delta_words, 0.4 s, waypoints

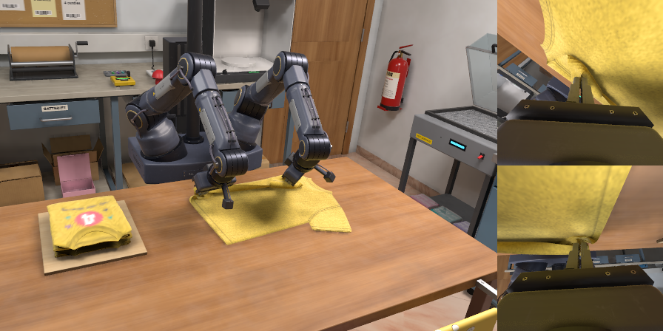R -92 638 1181, -37 71 60, -85 0 -52, 3. L 175 627 1275, -17 75 63, -58 44 -68, 3. Base. Camera 672, 3 42 91, 100 -7 0

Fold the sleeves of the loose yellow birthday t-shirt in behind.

R right 3 down 2 near 4 tipaway 0 close 3 L right 7 down 6 near 12 tipaway 0 close 3 B501500499
